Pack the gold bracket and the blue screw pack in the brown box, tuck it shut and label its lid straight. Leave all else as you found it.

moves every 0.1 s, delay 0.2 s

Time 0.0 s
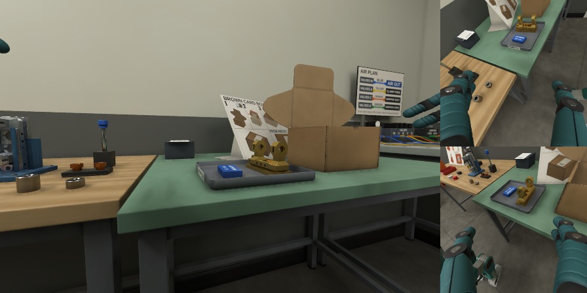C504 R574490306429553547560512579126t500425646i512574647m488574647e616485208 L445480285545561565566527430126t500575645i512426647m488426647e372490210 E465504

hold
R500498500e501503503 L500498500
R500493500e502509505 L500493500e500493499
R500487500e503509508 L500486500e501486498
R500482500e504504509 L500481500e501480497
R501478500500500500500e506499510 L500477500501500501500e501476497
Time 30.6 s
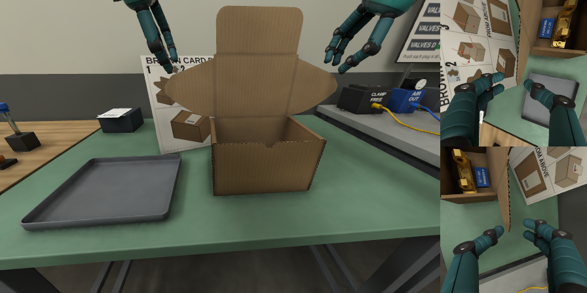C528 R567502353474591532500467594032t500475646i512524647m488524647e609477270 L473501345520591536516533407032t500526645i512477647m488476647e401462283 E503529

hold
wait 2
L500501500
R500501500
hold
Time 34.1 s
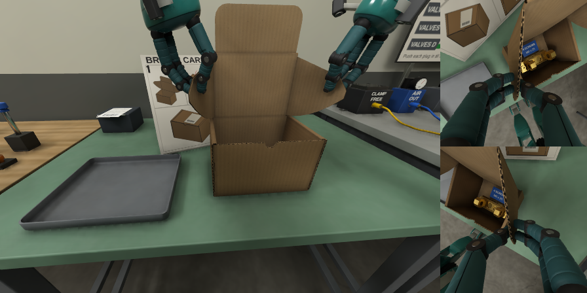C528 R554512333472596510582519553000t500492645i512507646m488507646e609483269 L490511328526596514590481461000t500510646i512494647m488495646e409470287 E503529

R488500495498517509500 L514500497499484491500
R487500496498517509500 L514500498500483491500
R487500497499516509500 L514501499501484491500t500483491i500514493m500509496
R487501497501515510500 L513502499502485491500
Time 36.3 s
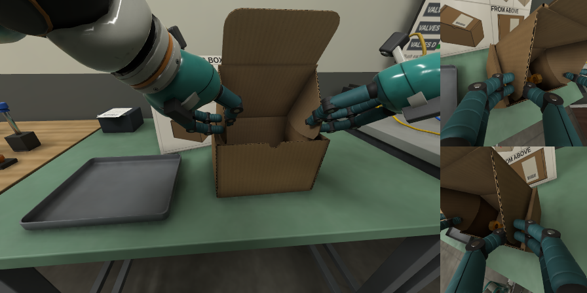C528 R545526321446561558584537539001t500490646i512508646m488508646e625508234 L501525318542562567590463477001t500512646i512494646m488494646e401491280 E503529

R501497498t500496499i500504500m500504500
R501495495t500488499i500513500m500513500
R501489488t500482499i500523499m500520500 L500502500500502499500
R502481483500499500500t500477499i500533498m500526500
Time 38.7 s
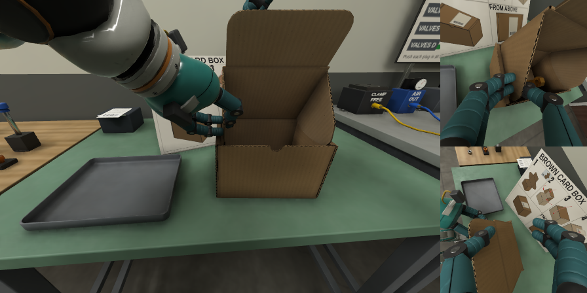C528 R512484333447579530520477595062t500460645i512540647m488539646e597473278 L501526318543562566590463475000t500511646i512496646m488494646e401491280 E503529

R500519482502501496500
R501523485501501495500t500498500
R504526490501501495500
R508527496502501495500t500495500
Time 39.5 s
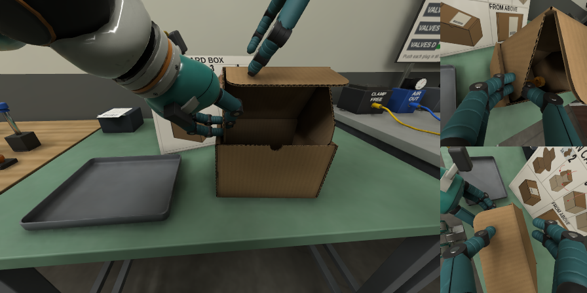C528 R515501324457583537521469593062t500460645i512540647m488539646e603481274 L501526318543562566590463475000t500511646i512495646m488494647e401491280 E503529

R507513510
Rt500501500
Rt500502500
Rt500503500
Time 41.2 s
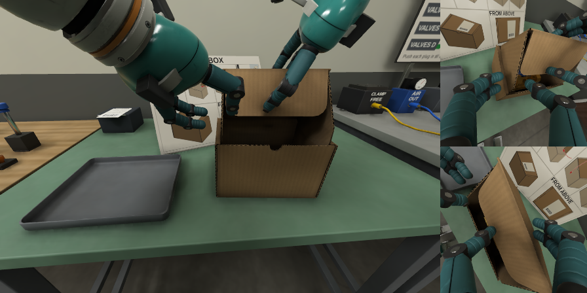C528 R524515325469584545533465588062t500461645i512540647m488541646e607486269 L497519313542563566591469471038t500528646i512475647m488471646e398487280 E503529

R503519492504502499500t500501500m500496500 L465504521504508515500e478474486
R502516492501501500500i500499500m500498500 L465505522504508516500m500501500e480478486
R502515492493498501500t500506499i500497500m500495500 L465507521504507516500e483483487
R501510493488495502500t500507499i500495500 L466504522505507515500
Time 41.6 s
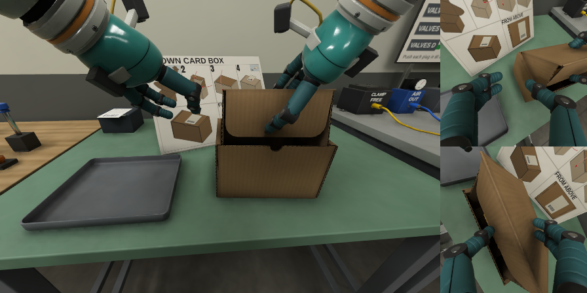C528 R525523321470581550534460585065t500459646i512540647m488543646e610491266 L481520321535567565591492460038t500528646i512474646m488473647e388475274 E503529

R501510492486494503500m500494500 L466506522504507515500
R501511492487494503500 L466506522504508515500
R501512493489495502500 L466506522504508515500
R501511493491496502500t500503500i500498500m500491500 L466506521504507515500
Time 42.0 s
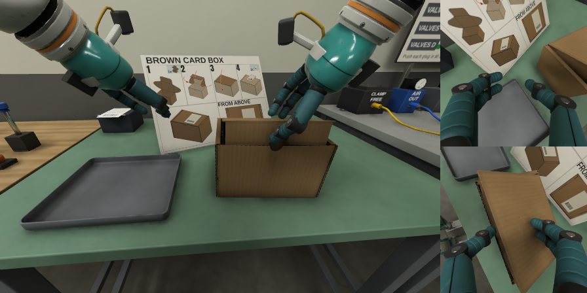C528 R526527317465587534529475593060t500463645i512535647m488545646e611491264 L466522331526570566585516450038t500528646i512474646m488473647e381468268 E503529

R500508495t500499500i500501500m500493500 L466506521505507515500
R500503498497501501500t500495500i500504500m500497500 L466507522505508515500
R500496500494507502500i500505500m500498500 L466507522504508515500e497492495
R501490501491512503500 L466506522504507515500
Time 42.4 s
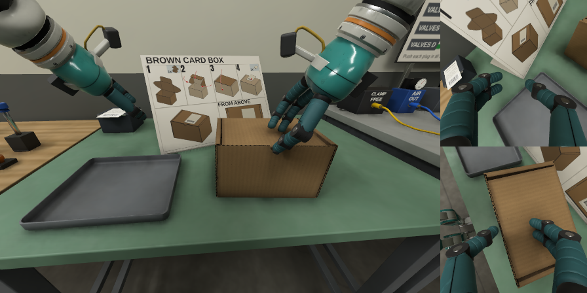C528 R526531315462589524525485596055t500465645i512535647m488540646e612492264 L450525340518570569572538442038t500528646i512474646m488473647e377465264 E503529

R502486503490515503500 L467506522504507515500
R503487503490516503500 L466508522505507515500
R505488503490516503500m500501500 L466507522505507515500
R506489504490515503500 L466507521504507516500
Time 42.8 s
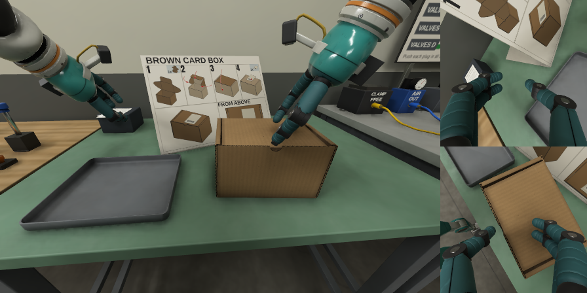C528 R527527315463591520540496592061t500461645i512539647m488539646e611491265 L437528349511569571557554438038t500528646i512474646m488473647e376462262 E503529

R508490505490515503500 L467507522504508516500
R509492505490516503500 L467508522505508515500
R509493506490516503500 L467508522505507514500
R509493506490515503500 L466508522504507515500e504502505
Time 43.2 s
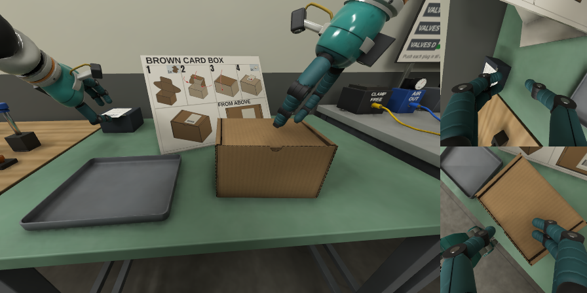C528 R529522317463592515560512579061t500460645i512539647m488539646e610488267 L422531359504566575535570437038t500528646i512474646m488473647e376463262 E503529

R510494505491515502500 L469508522504507515500e505502507
R511494506491516502500 L473507521504507513500
R511495506490515503500 L483507513502504508500
R509493506491514503500 L493501505502501503500
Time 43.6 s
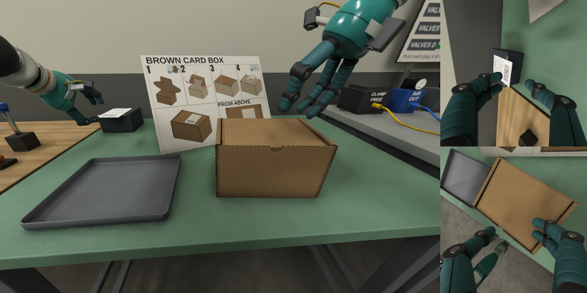C528 R534519320462592510578526557061t500460645i512539647m488539646e610486267 L406535370498560580508579440038t500528646i512474646m488473647e377464264 E503529

R506497503494509502500 L499501501501500501500
R502500501
L500500500
hold
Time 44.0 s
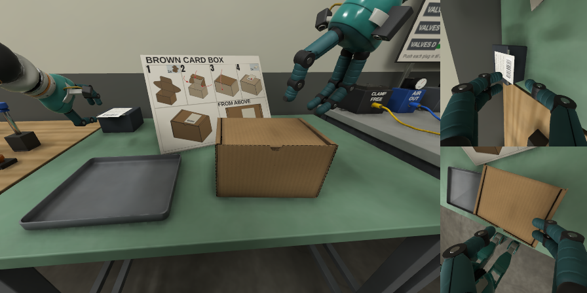C528 R537517321460592506585534540061t500460645i512539647m488539646e611485267 L403535373497559581503581441038t500528646i512474646m488473647e378466265 E503529

R501500500500501500500t500504500i500496500m500496500 L500502501t500496500i500504500m500505500
R504498502496506501500t500512500i500488500m500488500 L500511507t500495500i500505500m500506500
R509496505492512502500t500512500i500488500 L500521515t500495500m500506500
R510495507490515503500t500512500i500488500m500488500 L499521526t500495500i500505500m500506500
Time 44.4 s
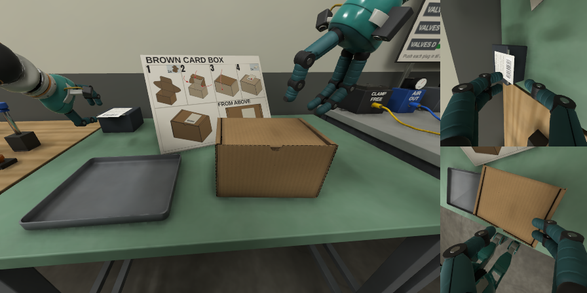C528 R538517322460592506586535538058t500462645i512537647m488538646e611485267 L403536374496559581503581442034t500526646i512475646m488475647e378466265 E503529

R511494507490516503500t500512500i500488500m500488500 L498517532t500495500i500505500m500506500
R510494506490516503500t500511500i500488500m500488500 L499508527t500495500m500506500
R509495506491514502500t500501500i500498500m500499500 L499502517t500495500i500505500m500506500
R506497504495509501500t500506498i500494498m500495499 L499499509t500495500i500505500m500506500
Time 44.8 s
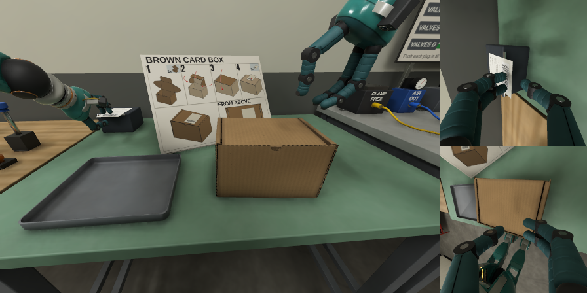C528 R542514324457590502590542512027t500478645i512522647m488523646e611484267 L402545385497559581503581441021t500520646i512481646m488482647e386473273 E503529

R502499501t500501500i500499500m500498500 Lt500495500i500505500m500506500
Rt500507499i500494499m500494499 Lt500495500i500505500m500506500
Rt500510496i500491497m500492497 Lt500495500i500505500m500506500
Rt500500501i500499500m500499500 Lt500495500i500505500m500506499
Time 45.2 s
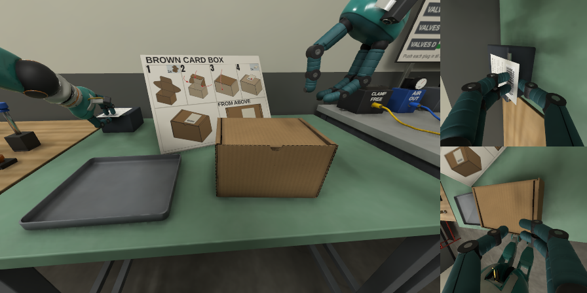C528 R544513326456590501590544499017t500483645i512517646m488518646e611483267 L402544388497559581503581441009t500514646i512486646m488489647e390474277 E503529

Rt500503499i500497499m500497499 Lt500495500i500505500m500501499
Rt500495503i500503502m500502502 Lt500496500i500505500
Rt500501500i500500501m500500501 Lt500496498i500502499m500505498
Rt500497501i500502501m500502501 Lt500491495i500507496m500511496
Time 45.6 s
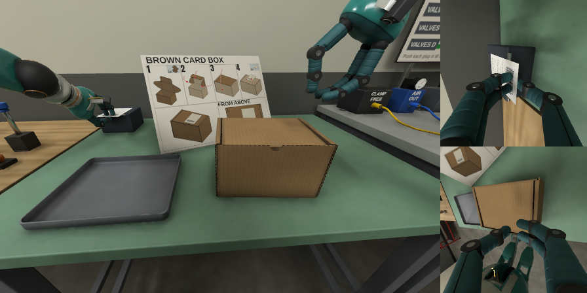C528 R544513326456590501590544499008t500487644i512512645m488513645e611483267 L402544388497559581503581442003t500511646i512491647m488490648e390474276 E503529

Rt500498501 Lt500485492i500511494m500514494
Lt500484492i500512494m500515494
R499500500 L500497500
R498500500499499500500 L500490499t500487493
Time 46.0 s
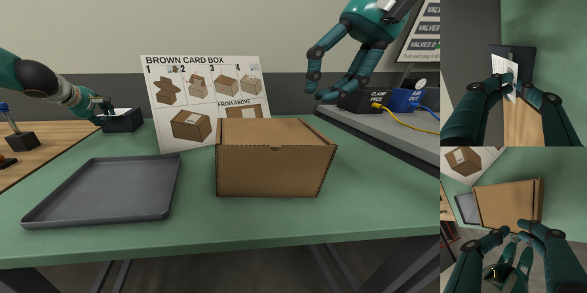C528 R544513326456590501590544499012t500485645i512514646m488515646e611483267 L402544388496558581503581442000t500508645i512492646m488492647e390474276 E503529

L500478499
L501467496t500488494
L505463482t500489495
R501500500 L509468466
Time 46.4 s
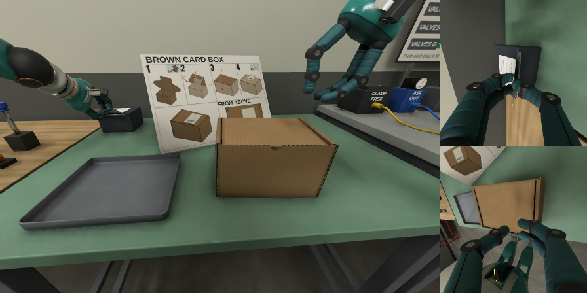C528 R544513326456590500590544500013t500484646i512514646m488515646e611483268 L402537388496558581503581442000t500506644i512493645m488494646e389470276 E503529

L514474457e475476471
L518478454
L521481454
L524484454
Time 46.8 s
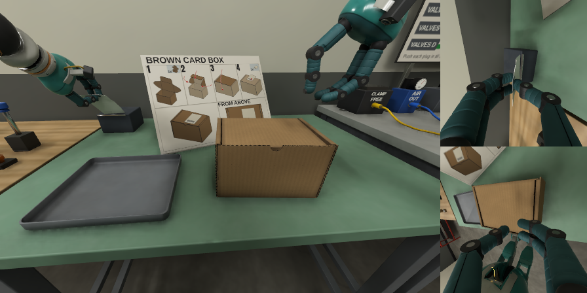C528 R544513326456590500590544500013t500484646i512514646m488515646e611483268 L407524373496558581502581442000t500506644i512493645m488495646e380459266 E503529

L528484456
L531485457
L534486460
L537487463
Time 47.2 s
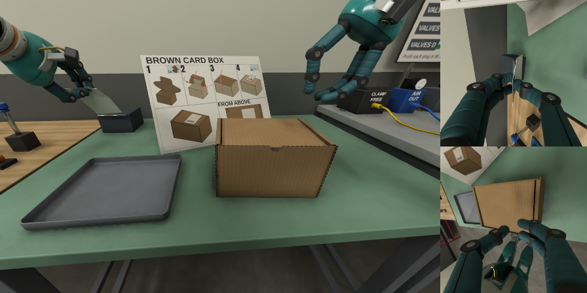C528 R544513326456590500590544500013t500484646i512514646m488515646e611483268 L416517355496558581502581442000t500506644i512493645m488495646e373453255 E503529

L541487466e507493509
L544489469e513494518
L547491474e520498527
L549492478501500500500e526500534
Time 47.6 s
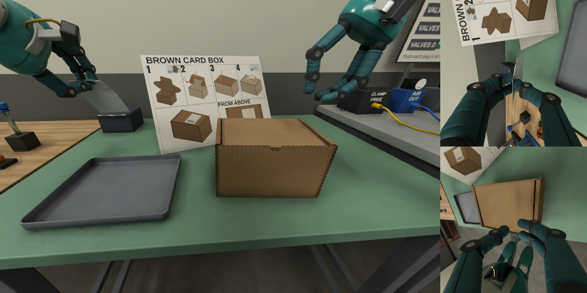C528 R544513326456590500590544500013t500484646i512514646m488515646e611483268 L434510336496558581502581442000t500506644i512493645m488495646e373450255 E503529

L552493483e533502539
L553494487501501500500e541503540
L554494491502501500500e547502538
Re499504500 L554498494502501500500e551504536
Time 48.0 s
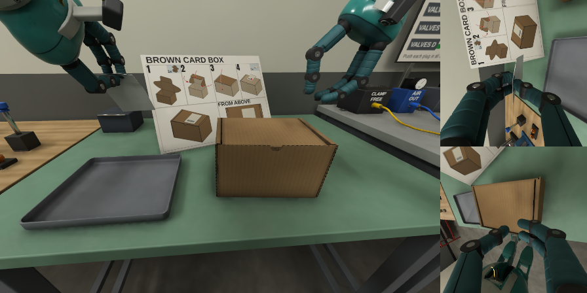C528 R544513326456590500590544500013t500484646i512514646m488515646e611483268 L456507327497558582502582442000t500506644i512493645m488495646e385450269 E503529

L555498498502501500500
L554500501502501500500
L554499503502501499500
L554501504502501499500
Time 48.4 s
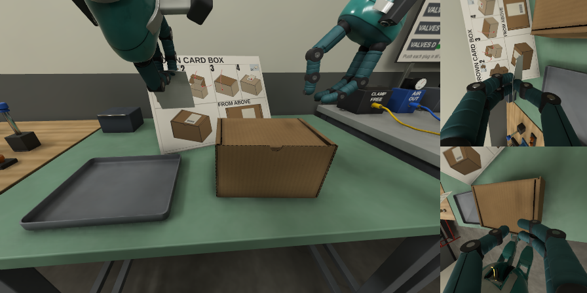C528 R544513326456590499590544500013t500484646i512514646m488515646e610484268 L480506325498555583501583445000t500506644i512493645m488495646e407452285 E503529

L554502505502501500500
L555503506502502500500
L554504505
L553504502501501500500
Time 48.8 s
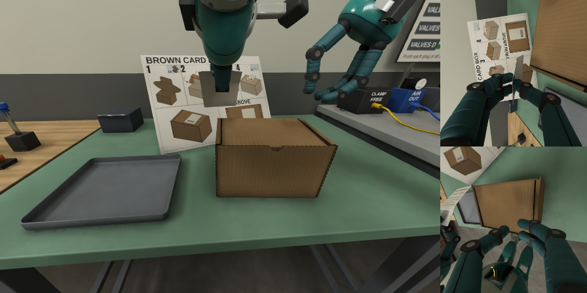C528 R544513326456590500590544500013t500484646i512514646m488515646e610484268 L504506327499553585501585447000t500506644i512493645m488495646e431455292 E503529

L551505497501501500500t500490495i500511495m500513494e551500495
L545507493e546495491
L526510494501501500500e528499493
L507512497
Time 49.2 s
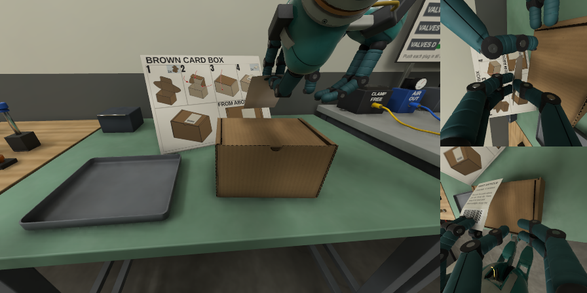C528 R544513326456590500590544500013t500484646i512514646m488515646e610484268 L527508327500552586500586448000t500506644i512493645m488495646e454457292 E503529

Rt500499500 L499515497502501499500
L499513496503501499500e507502499
L501513493503500500500e511497497
L501512491503500500500e512499496
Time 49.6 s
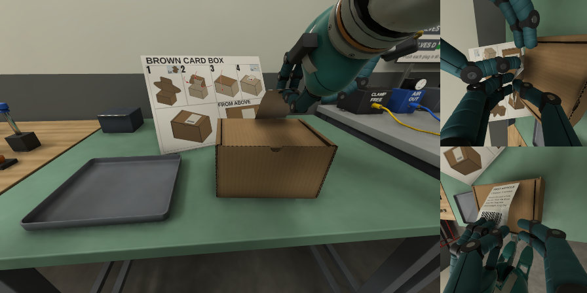C528 R544514326456590500590544500013t500484646i512514646m488515646e610484267 L531514325501549587500587451000t500506644i512493645m488495646e462459290 E503529

L500512491503500500500e512499496
L499513491503500500500e514497495
L499512491503500500500e514498495
L500510492502500500500e512498495
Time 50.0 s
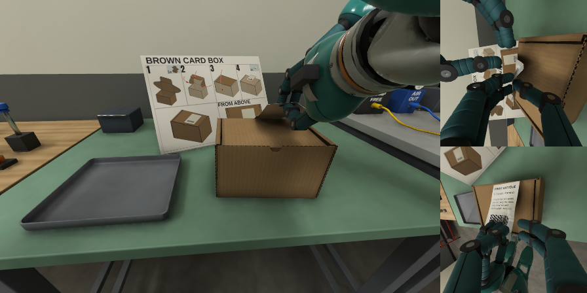C528 R544513326456590500590544500014t500484645i512514646m488515646e610484268 L531519322501545589500589455000t500506644i512493645m488495646e467457289 E503529

L500507495501500500500e509498496
Le506496496
hold
hold
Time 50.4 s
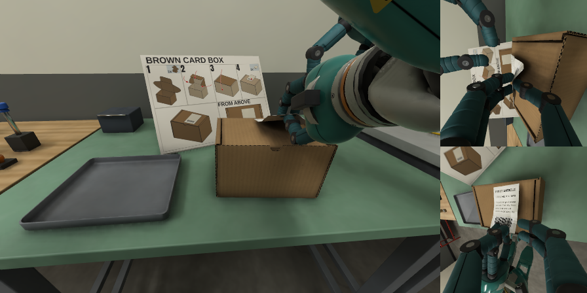C528 R544513326456590500590544500014t500484645i512514646m488515646e610484268 L531523319501542591500591458000t500506644i512493645m488495646e472456287 E503529

hold
hold
R484506511 L499500500
R469514521 L498500500500501500500
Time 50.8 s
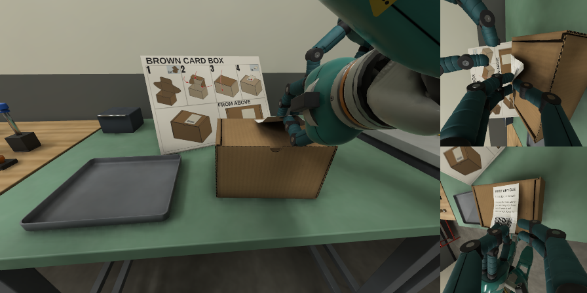C528 R544514326456590500590544500014t500484645i512514646m488515646e610484267 L531523319501542591500591458000t500506644i512493645m488495646e472456286 E503529

R463518524500499500500 L497501501500502500500
R467517524 L498500501500502500500
R477521517 L499499500500502500500
R487525509
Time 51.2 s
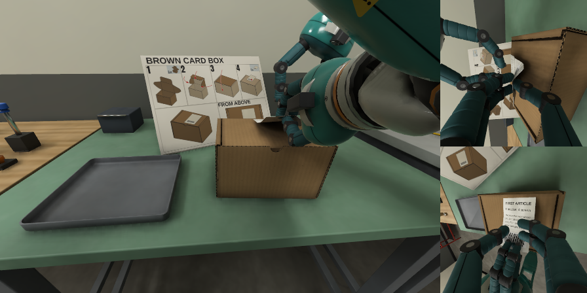C528 R531519334456590499590544500014t500484645i512514646m488515646e601486274 L531523319502543590499591458000t500506644i512493645m488495646e472456287 E503529

R495522503
R498516500
R501508500 Lt500491496i500512494m500512493
Ri500502501m500501501
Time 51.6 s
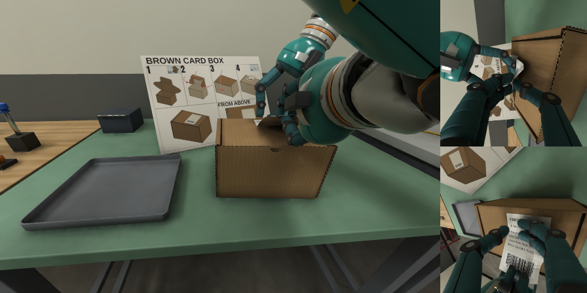C528 R526529338456590499590544501013t500484645i512514646m488515646e593489277 L530523319504543590498591458000t500506644i512493645m488495646e471455287 E503529

Ri500504502m500502502
Rm500503502
Ri500506503 Lt500493497i500509496m500509496
Ri500507503m500505502 L500500501t500498499i500503499m500503499
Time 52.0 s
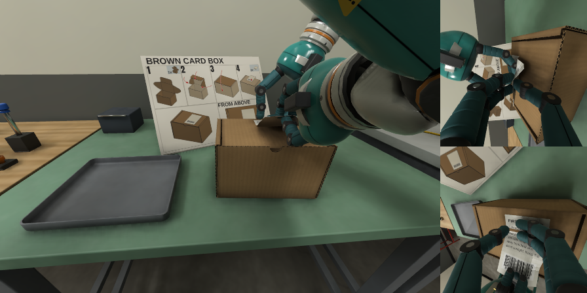C528 R526529338456590500590544501010t500484645i512511645m488512645e593490277 L530523319504543590498591458000t500507644i512494645m488495646e471455287 E503529

Rm500505503 L500501501498500500500t500501500i500499500m500499500
Ri500508503m500505503 L500501502495500500500t500502500i500498500m500498500
R500504500i500508503m500506502 L499500503491499500500t500504500i500496500m500497499
Ri500509503m500506502 L499499504487499501500t500505500i500495500m500496499
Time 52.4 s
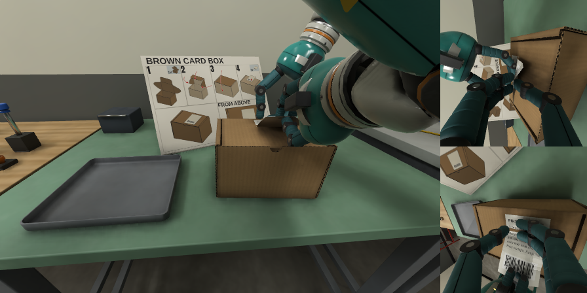C528 R526529338456590500590544501011t500484645i512512646m488513646e593490277 L531524319504545589498590456000t500507644i512493646m488493647e470455287 E503529

Ri500509503m500507502 L500499505484500501500t500512501i500491501m500489500
Ri500510503 L500499506482500500500t500513501i500492501
L500500505481500500500t500512501i500494501m500492501
Ri500510503m500507502 L500501504482500501500t500509501
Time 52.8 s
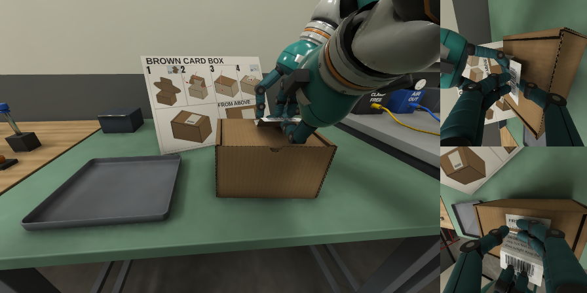C528 R526529338456590500590544501012t500484645i512513646m488513646e593490277 L530524320502562578498578438012t500516645i512486646m488487646e465453289 E503529

L500501504482500501500i500498500
Ri500511503m500507502 L500502504482500500500t500502500
Ri500511504m500508503 L500503502482500500500
L500503497484501500500t500498500
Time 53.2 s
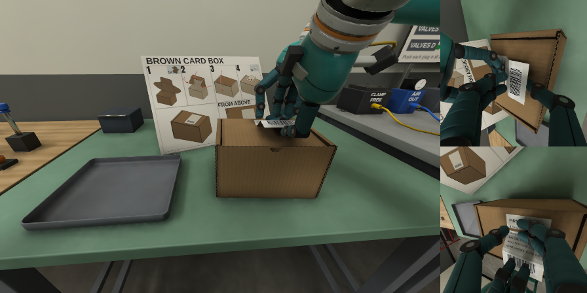C528 R526529338456590500590544501012t500484645i512513646m488514646e593490277 L531525321502581558497558419028t500526646i512482646m488481647e459452290 E503529

Ri500511504 L500501492486501500500t500497500
L499499485492500501500t500496500
L499497477
Ri500511503m500508502 L501496481t500501501
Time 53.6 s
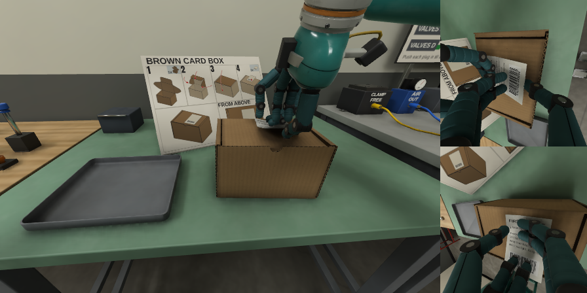C528 R526529338456590500590544501013t500484645i512514646m488514647e593490277 L530526319502592538497539408023t500521645i512481646m488481647e457454291 E503529

Ri500512503 L500498495t500499500
hold
hold
hold
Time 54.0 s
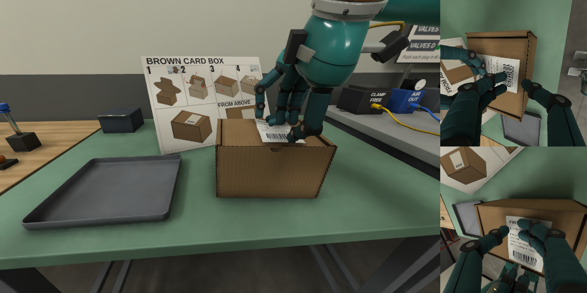C528 R526529338456590500590544501013t500484645i512514646m488515647e593490277 L530525313501593538496538407023t500521646i512481646m488481647e457453291 E503529

hold
L501500501
hold
hold
hold
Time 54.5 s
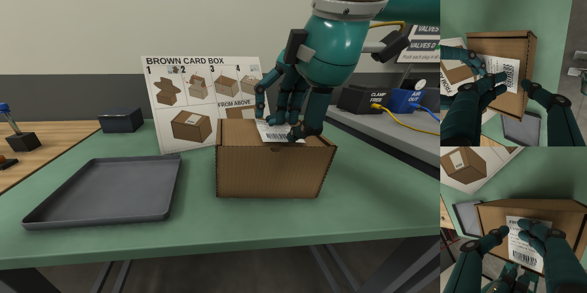C528 R526529338456590500590544501013t500484645i512515646m488515647e593490277 L530525313501593538496538407022t500521645i512481646m488481647e457453291 E503529

R502506497i500512504 L490496495501500500500
R502505493 L477491489502500500500
R502505487 L465488489504500499500
R501506483i500512503 L456487493505500499500
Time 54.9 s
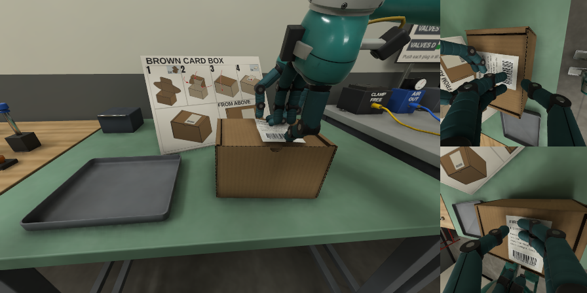C528 R526529337456590501590544501014t500484645i512515647m488515647e593490277 L527524311501592539496539408022t500521645i512481646m488481647e455452291 E503529

R501506480m500506501 L451488497506500500500
R501507479m500506501 L451489500506500501500
R501507478i500509502 L454491501506499501500
R501507478m500505502 L458492501505499500500
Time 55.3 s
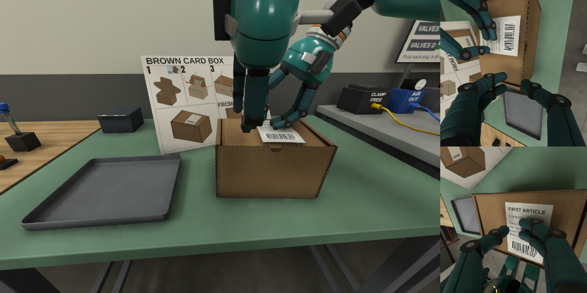C528 R526528331456590501590544501015t500484645i512517647m488516646e598491274 L508518309502588547496547412022t500521645i512481646m488481647e437445291 E503529

R501506480 L466495501503500500500
R501506482i500509503m500503502 L475497501502500500500
R500506485m500502501 L487499501
R501504488i500508502
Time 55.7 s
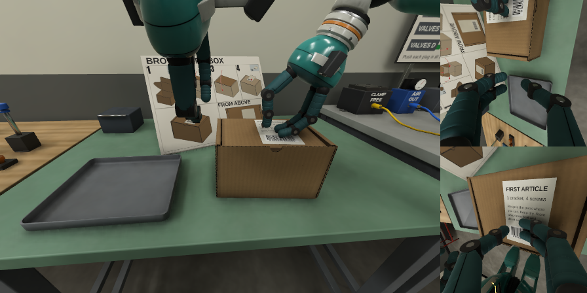C528 R526529323456590501590544501016t500484645i512517647m488518647e603492271 L491515309503585553497553415022t500521645i512481646m488481647e420442287 E503529

R501499492m500502501
R501493496i500507502m500501501
R500493498m500499500
Ri500497500m500497499
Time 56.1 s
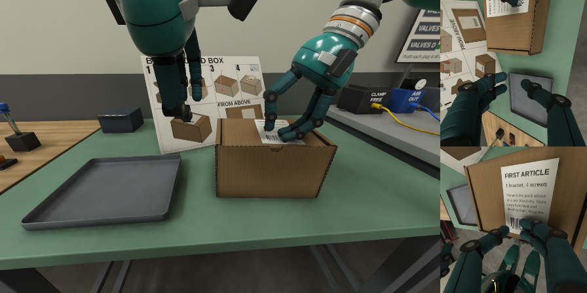C528 R526528319456590500590544501018t500484645i512520648m488519648e605493269 L489515310502585553497553415022t500521645i512481646m488481647e416442286 E503529

Ri500493498m500497499
Ri500493498
hold
hold
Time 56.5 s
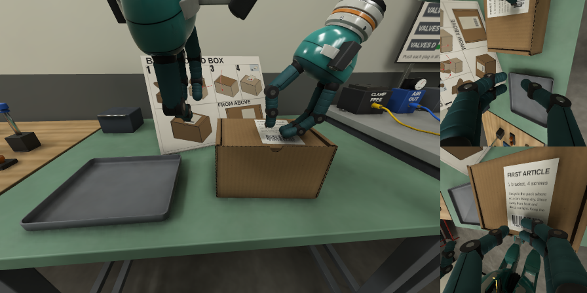C528 R526527318456590500590544501016t500484645i512518648m488516647e605492269 L489514310502585553497553415022t500521645i512481646m488481647e416442286 E503529

hold
Ri500499500 L499501500
hold
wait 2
R500482500t500492500i500508500m500507500 L500499500t500508500i500491500m500491500
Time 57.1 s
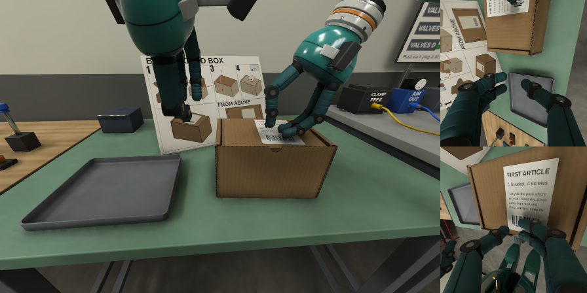C528 R526527318456590500590544500014t500484645i512515647m488516647e605492269 L488515310502585553497553415022t500521645i512481646m488481647e416442286 E503529

R502465501t500483500i500516500m500516500 L500498500t500517500i500483500m500482500
R511461502t500476500i500522500m500522500 L500495500t500524500i500476500m500476500
R521468502t500474500i500526500m500526500 L500493499t500526500i500473500m500473500
R530474503t500473499i500528499m500528499 L501489500t500526500i500472500m500472500
